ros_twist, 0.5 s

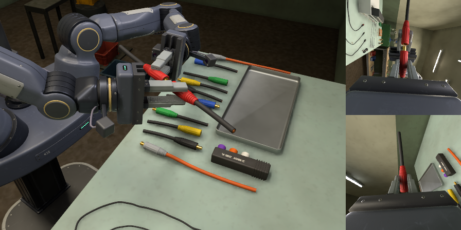R 521 55 278, 70 70 -11, -4 -13 -99, 20. L 437 92 276, 25 -96 14, 4 15 99, 21. Camera 776 -342 640, -42 62 -66, 82 57 1

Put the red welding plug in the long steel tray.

right_twist: {linear: {x: 0.000, y: 0.000, z: 0.000}, angular: {x: 0.00, y: 0.00, z: 0.00}}
right_gripper: {position: 0.000}
left_twist: {linear: {x: -0.013, y: 0.003, z: 0.001}, angular: {x: 0.00, y: 0.00, z: 0.00}}
left_gripper: {position: 0.000}
